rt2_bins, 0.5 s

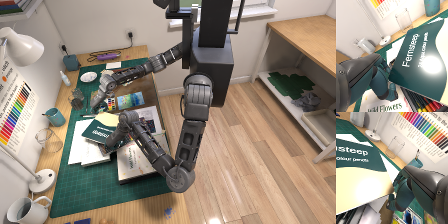R 622 93 825, -1 0 -100, 85 53 -1, 14, tips 15 27 107, 17 66 108, 6 45 63, -10 43 55. L 439 321 824, -2 1 -100, -83 -55 1, 20, tips 15 -22 107, 17 -71 108, 6 -45 63, -10 -43 55. Base. Camera 55 791 1678, 13 -65 -75, -99 -14 -5

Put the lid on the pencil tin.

0 128 128 128 128 128 128 255 128 128 128 128 128 128 128 128 128 128 128 128 128 128 128 128 128 128 242 128 128 128 128 128 128 128 128 128 128 128 128 108 121 113
